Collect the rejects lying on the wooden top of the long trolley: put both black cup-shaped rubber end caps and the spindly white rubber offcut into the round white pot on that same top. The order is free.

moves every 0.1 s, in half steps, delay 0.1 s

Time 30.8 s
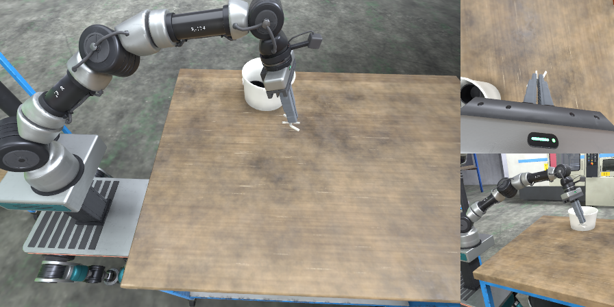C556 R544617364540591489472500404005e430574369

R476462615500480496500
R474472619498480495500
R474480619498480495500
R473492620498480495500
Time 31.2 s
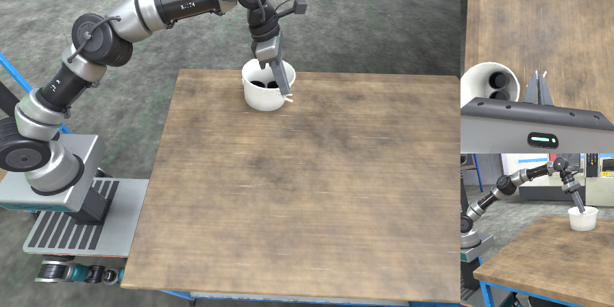C556 R540611382543590493482501402005e426572375

R475500621500480496500
R477506618500482496500
R477508609499484497500
R481508586499488497500
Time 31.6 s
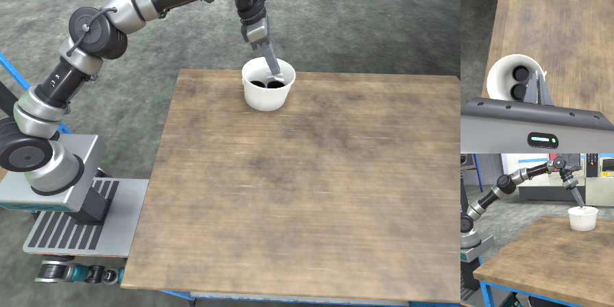C556 R536610403547588498494500400005e422573382

R486506561
R493504533
hold
R500500504
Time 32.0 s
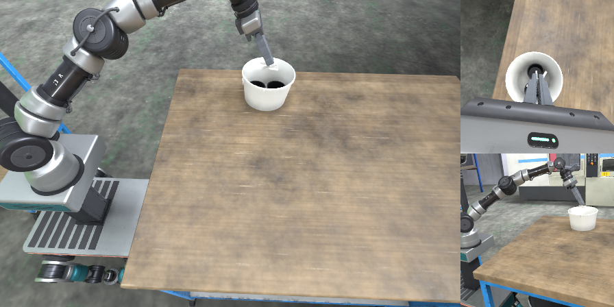C556 R533612416548588500499500400005e421575386

hold
R500500500
R500504500
R500524500500500504500
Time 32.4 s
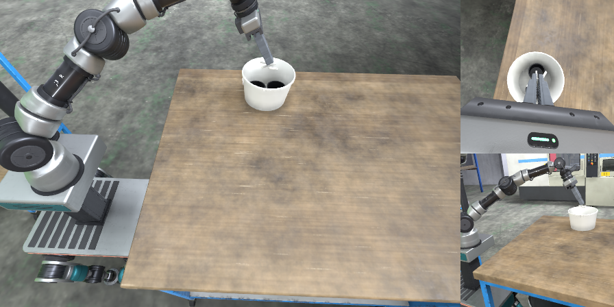C556 R533611417548588500500500400005e421575386

R502548501500500509500
R502574501502500513500
R502582501504500514500
R500572500502500513500
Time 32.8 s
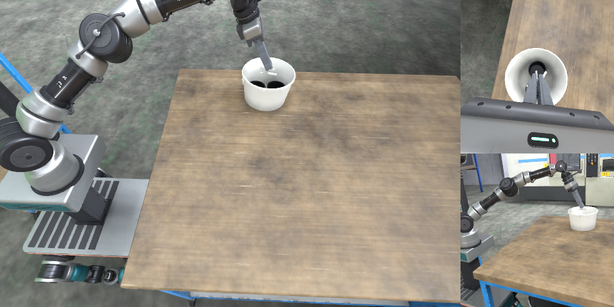C556 R533619417544590500500500400005e423578386

R502556501500500509500
R499542502499500506500
R497532501498500503500
R500520500
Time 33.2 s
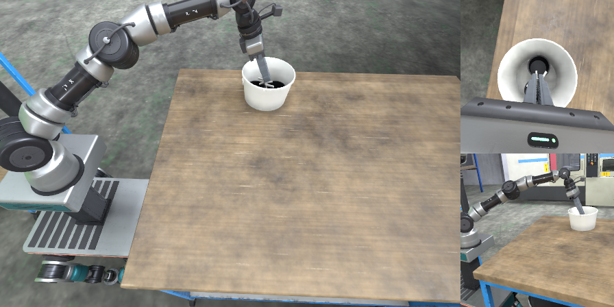C556 R533631417538593500499501400005e425583387

hold
hold
hold
R500500500500500500519
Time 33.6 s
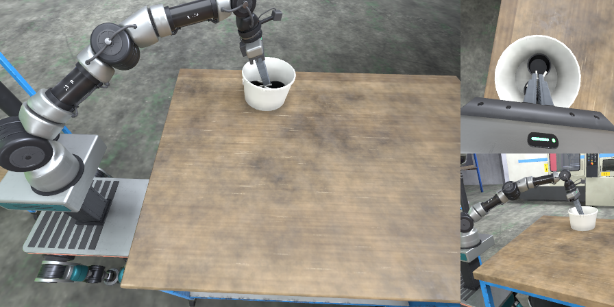C556 R533632417537593500499500400005e426583387

hold
hold
hold
R500488500501500498500
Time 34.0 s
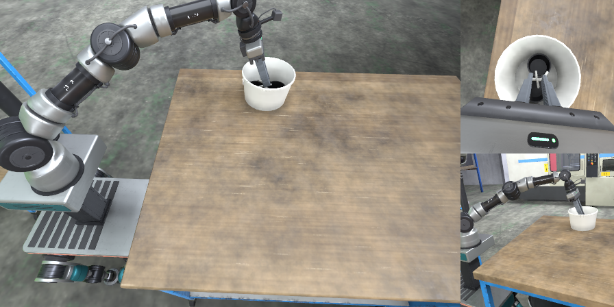C556 R533632417537593500499500400024e426583387

R499468497502500497500
R495440493503500495500e494468485
R486414488e489460480
R471404479501500498505e475448483
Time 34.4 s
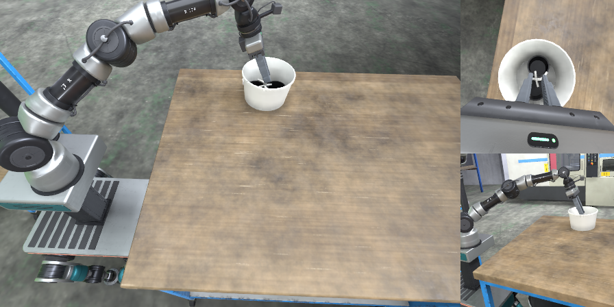C556 R532624416539592501500501400024e424579385

R447406468498500503500
R424422459497500505522
R409436453
R400454453499500502518
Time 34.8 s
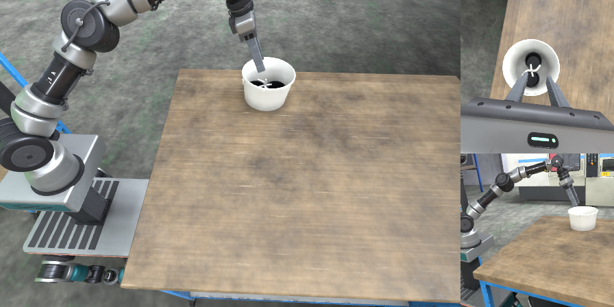C556 R523610410538592500500501400050e417570384

R401466451
R413476455
R432484466
R457490478
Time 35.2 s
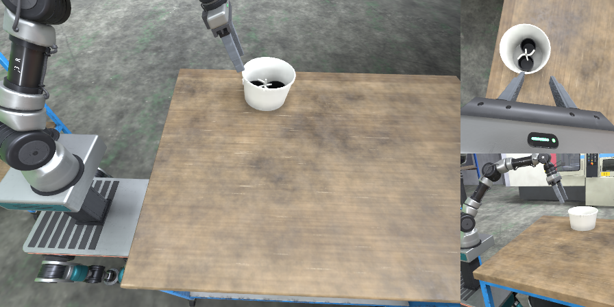C556 R506603402538592501500501400067e396553384

R478496490
R493498496499502502503
R500500500
R502500501499500502500
